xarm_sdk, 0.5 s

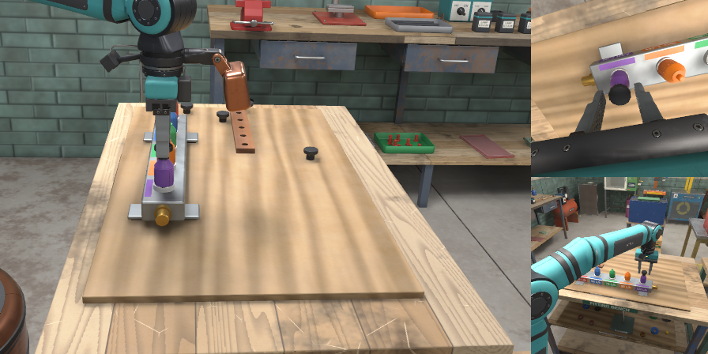R 676 -288 138, 0 0 -100, -6 100 0, 43. Camera 788 -1309 525, 5 92 -40, 100 -4 5
arm.set_servo_cartesian([676.0, -288.1, 137.7, -179.8, -0.3, -176.7])
arm.set_gripper_position(333)

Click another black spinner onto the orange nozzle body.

arm.set_servo_cartesian([729.2, -237.4, 167.2, -179.8, -0.3, -176.6])
